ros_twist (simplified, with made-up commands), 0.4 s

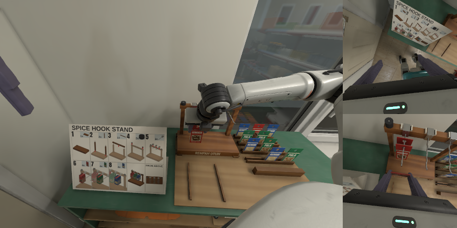R 431 -343 1012, 41 -27 -87, -54 -84 0, 58. L 414 151 1279, 0 0 -100, 0 -100 0, 128. Base. Head -30 36. Camera 146 -44 1386, 70 -41 -59, -50 -87 0

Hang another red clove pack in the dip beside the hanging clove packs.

right_twist: {linear: {x: 0.080, y: -0.051, z: -0.009}, angular: {x: 0.00, y: 0.00, z: 0.00}}
right_gripper: {position: 0.054}
left_twist: {linear: {x: 0.000, y: 0.000, z: 0.000}, angular: {x: 0.00, y: 0.00, z: 0.00}}
left_gripper: {position: 0.128}
cmd_vel: {linear: {x: 0.000, y: 0.000}, angular: {z: 0.000}}
head: {pan: 0.00, tilt: 0.00}
